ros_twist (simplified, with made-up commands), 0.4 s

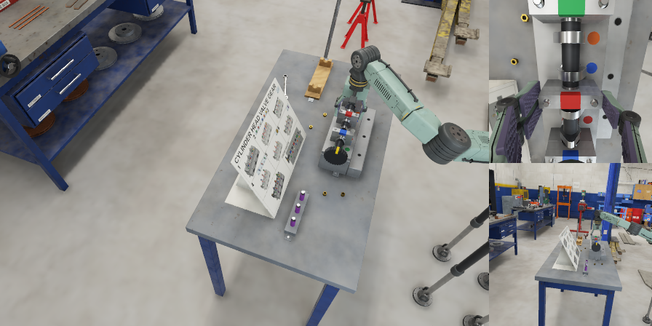R 769 137 158, 0 0 -100, -97 -26 0, 75. Base. Camera 499 1117 1107, 38 -47 -80, -80 -60 -3

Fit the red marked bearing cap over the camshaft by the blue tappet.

twist: {linear: {x: 0.000, y: 0.000, z: -0.001}, angular: {x: 0.00, y: 0.00, z: 0.00}}
gripper: {position: 0.087}
cmd_vel: {linear: {x: 0.000, y: 0.000}, angular: {z: 0.000}}
